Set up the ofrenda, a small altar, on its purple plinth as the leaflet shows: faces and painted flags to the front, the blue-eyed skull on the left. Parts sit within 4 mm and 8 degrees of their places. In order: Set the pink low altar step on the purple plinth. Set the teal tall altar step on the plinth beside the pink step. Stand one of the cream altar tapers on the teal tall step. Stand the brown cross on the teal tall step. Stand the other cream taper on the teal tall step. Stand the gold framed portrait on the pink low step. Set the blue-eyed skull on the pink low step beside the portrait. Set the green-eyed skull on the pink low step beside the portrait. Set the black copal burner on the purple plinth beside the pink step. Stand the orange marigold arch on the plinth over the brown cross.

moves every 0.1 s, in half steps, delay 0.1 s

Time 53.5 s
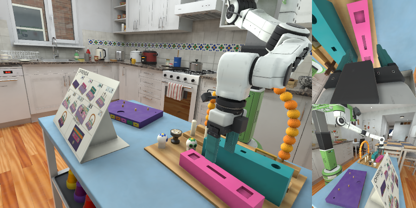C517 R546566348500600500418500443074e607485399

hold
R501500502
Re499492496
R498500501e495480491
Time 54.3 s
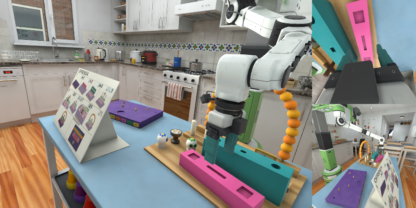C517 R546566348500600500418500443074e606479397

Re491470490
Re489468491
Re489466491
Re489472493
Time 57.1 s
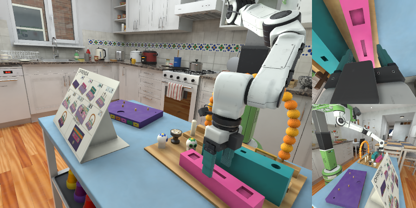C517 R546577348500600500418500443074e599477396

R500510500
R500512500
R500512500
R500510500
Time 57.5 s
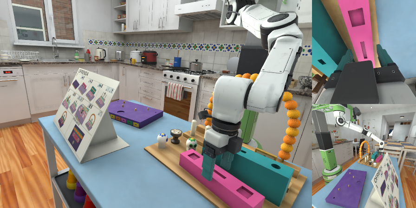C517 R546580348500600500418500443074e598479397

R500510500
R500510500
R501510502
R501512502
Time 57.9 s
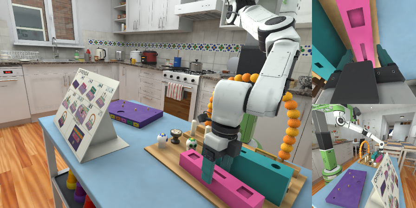C517 R546582347500600500418500443074e596481398

R500512500
R500510500
hold
hold
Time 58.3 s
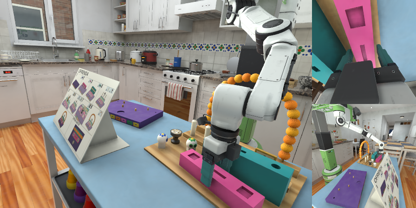C517 R546584348500600500418500443074e595483399

R500500500500500500460
R500500500500500500460
R500500500500500500460
R500498500500500500460
R500498500500500500460
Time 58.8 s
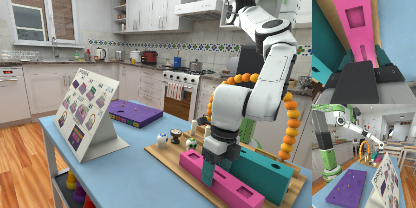C517 R546585348500600500418500443066e595483399

R500498500500500500490
R500498500500500500490
R500498500500500500490
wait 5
R500482500
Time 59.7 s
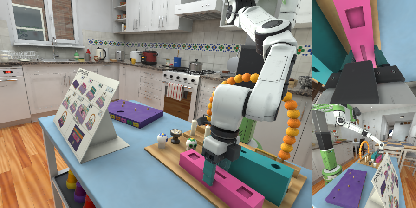C517 R546584348500600500418500443056e595483399

R501462502e514466483
R496438507
R489422520502502499500
R478420538502508499500
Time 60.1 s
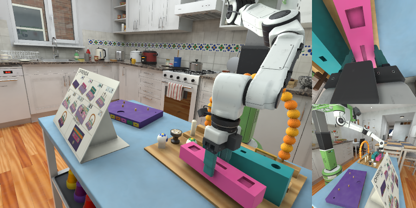C517 R545575349500600500418500443056e598477396

R467430558500514500500e518436484
R456452578500526500500e498448488
R450474590502536499500e488466495
R443490596502544499500e472484498
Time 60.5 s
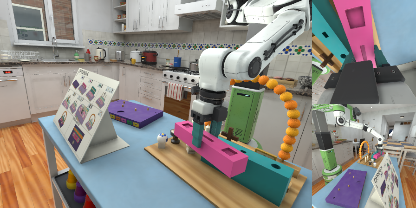C517 R537563362500600500410500456056e602464393

R441498597500550500500e465490500
R444500598500556500500e459494502
R444502598502560499500e451494504
R443502596502562499500e443496506
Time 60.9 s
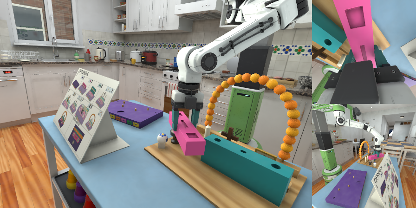C517 R524563383500600500400500493056e595461393

R443500596500564500500
R444500598500566500500
R444502598500568500500e436506517
R444502598500570500500e429502521
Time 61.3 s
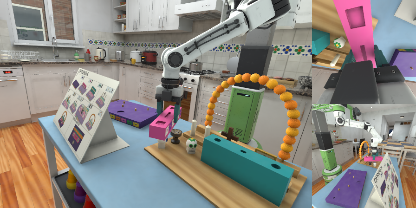C517 R512564403501600500409501541056e583461394

R443500596502572499500e426500524
R444502598502572499500e427504528
R444500598501570502500e425510535
R444500598501568502500e428508538
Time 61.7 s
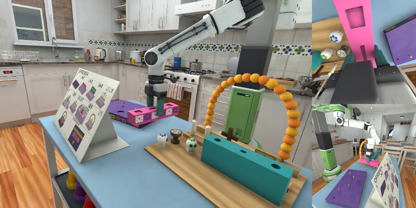C517 R499564424501600500443500582056e567462399

R443502596500568500500e424510546
R443502596500568500500e422512553
R443500596500564500500e427510555
R446500598500560500500e429514561
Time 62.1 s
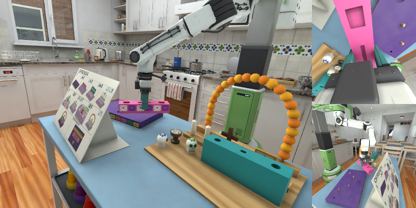C517 R486565445501600500491500600056e550464409

R444500598501558502500e432512564
R443500596501554502500e435512569
R445502596501548502500e437516575
R446500591501542502500e443512575
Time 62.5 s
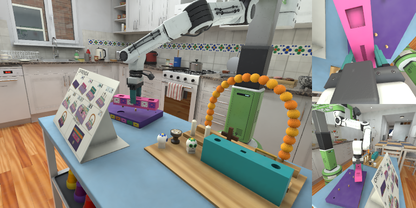C517 R473566465500600500533500595056e535467422

R452502583500534500500
R463512563500524500500
R476526545501514502500
R486526523
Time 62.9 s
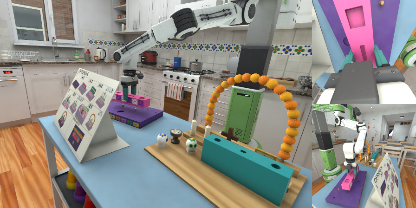C517 R464568481501600500553500585056e525471438

R494522508
R498510501498500501500
hold
R502498499
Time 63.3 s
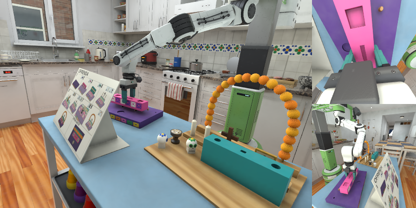C517 R462572483500600500555500584056e523475442

hold
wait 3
R502500501
R504502501502500499500
R504502499
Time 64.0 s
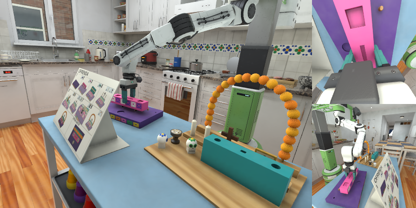C517 R463573483500600499554501584056e523475442

R502500499
hold
hold
R500500500
R500504500
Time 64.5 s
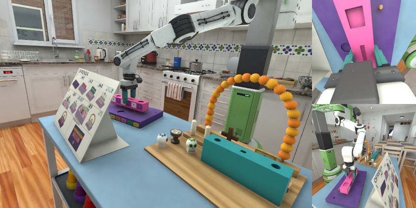C517 R463573483500600500554500584056e524476442

R500508500
R500508500
R500508500
R500508500
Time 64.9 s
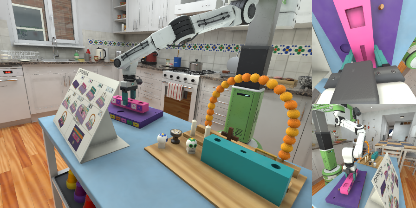C517 R463575483500600500554500584056e524477443

R500508500
R500508500
R500506500
hold
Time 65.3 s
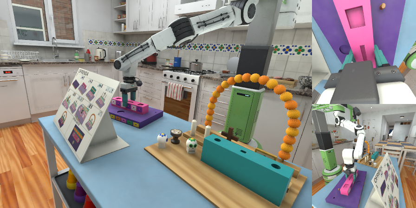C517 R463578483500600500555500584056e524479443

hold
R502500499500500500511
hold
hold
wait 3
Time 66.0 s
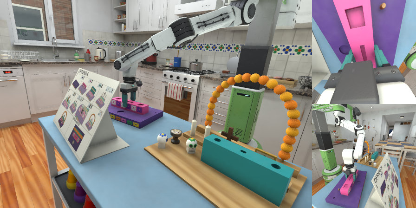C517 R463578483500600500554500584062e524479443

hold
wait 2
Re506512498
Re513526496
Re515530495
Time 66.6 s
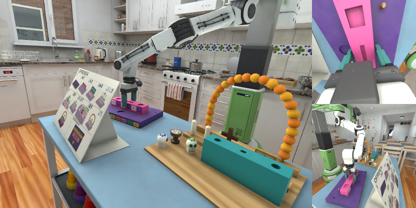C517 R463578483500600500555500584067e524480443

Re516530497
hold
hold
hold
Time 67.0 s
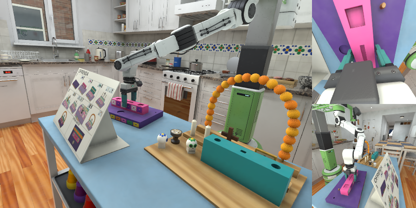C517 R463578483500600500554500584067e527485443

R500482500
R500462500500500500507
R506442492
R519434480500494500500
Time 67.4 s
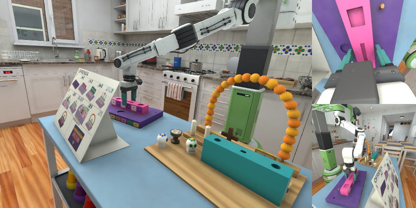C517 R463574483500600500555500584067e527483441

R538448451500482500500
R558474428500470500500
R568492415499460498500e568494415
R572496414499456498500e574494419
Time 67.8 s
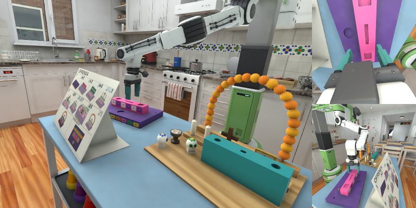C517 R471564473499600500544500590074e535479427

R572496414499450498500e578496426
R570496412500446500500e582498434
R570496412500442500500e586498439
R570496412501438498500e588500446
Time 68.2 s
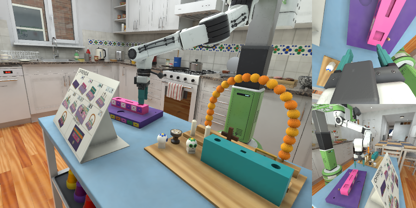C517 R487563455499600500508500600074e552478412

R570496412501436498500e592498452
R570496414500434500500e594500459
R570496414500432500500e596500465
R568496415500430500500
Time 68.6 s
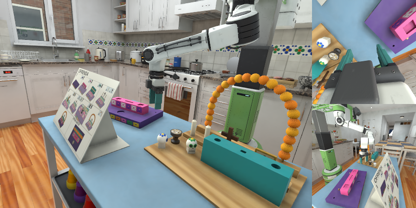C517 R500562438500600500467500594074e573477401

R568496413499430498500
R570496414499428498500e592502485
R570496412500428500500e591498490
R570496412500430500500e588498494
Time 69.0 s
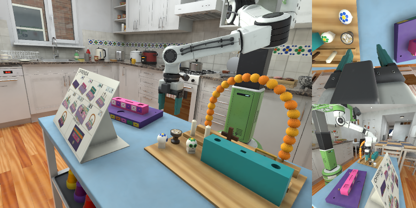C517 R518561418500600500420500560074e594478397

R570496412500432500500e584498500
R570496414500432500500
R570496414500434500500
R568496415499438498500
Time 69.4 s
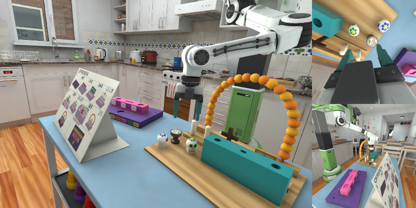C517 R533560399500600500401500511074e613478397

R568496413499440498500e557496510
R570496414500444500500e553492509
R570496412500448500500e547492509
R568494415498452501500
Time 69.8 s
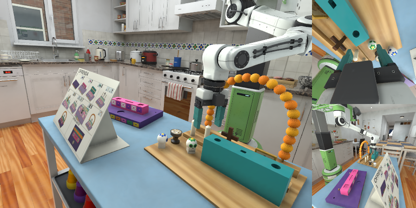C517 R549560381500600500406500467074e626478400

R565494418498458501500
R561498425500466500500
R545512443500478500500
R530524462499488498500e499506502
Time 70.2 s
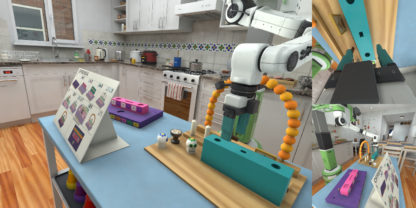C517 R563559363500600500421500439074e633478402

R516526478499494498500e496504501
R506522492
R500514500
hold
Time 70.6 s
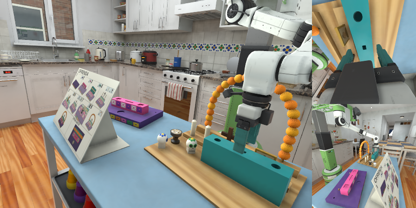C517 R568564358500600501425501434074e632480403

hold
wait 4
R500502500
R502506499
R502510499
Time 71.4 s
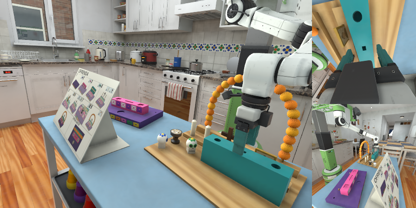C517 R568565358500600500425501434074e632480403

R502512499
R500512500
R500510500
R500510500
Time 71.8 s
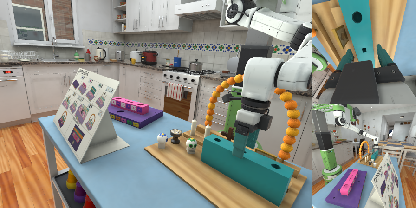C517 R568567358500600500425501434074e631482403

R500512500
R500512500
R500510500
R500510500
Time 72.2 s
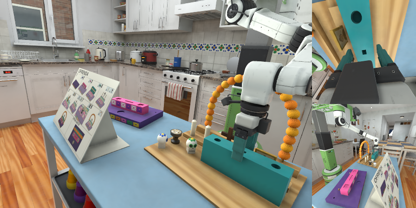C517 R568570358501600500425501434074e631483403

R500510500
R500510500
R501510502
hold
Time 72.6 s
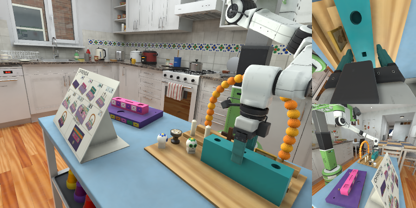C517 R568573358500600500425501434074e630484404

hold
R500498500500500500460
R500500500500500500460
R500500500500500500460
hold
R500498500500500500460
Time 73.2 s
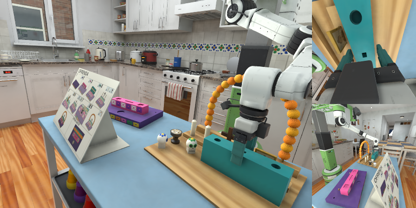C517 R568573358500600500425501434071e630485404

R500498500500500500460
R500498500500500500460
R500498500500500500490
R500498500500500500490
R500498500500500500490
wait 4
R500482500
